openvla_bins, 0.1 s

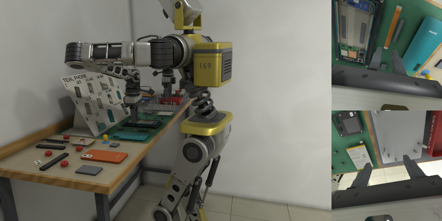R 15 -83 1508, 2 96 26, 25 -26 93, 75. L -146 44 1209, 3 96 26, -21 26 -94, 24. Base. Camera 410, -3 -96 -27

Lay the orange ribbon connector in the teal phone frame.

128 128 128 128 128 128 175 127 128 128 128 130 128 55 128 128 128
